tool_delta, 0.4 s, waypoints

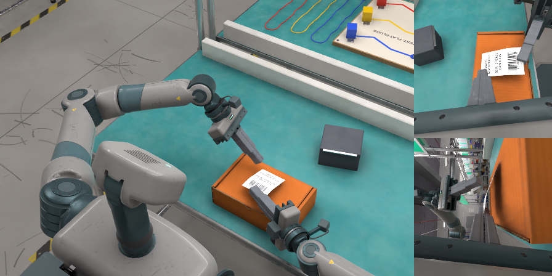R 68 1207 994, -49 6 87, -9 99 -12, 0. L 81 1191 1104, 57 77 -29, -45 -1 -89, 0. Base. Camera 1317, -4 71 71, 100 5 0

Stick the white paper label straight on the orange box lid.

R499519498500500500499 L521507553500500500501 B500500500
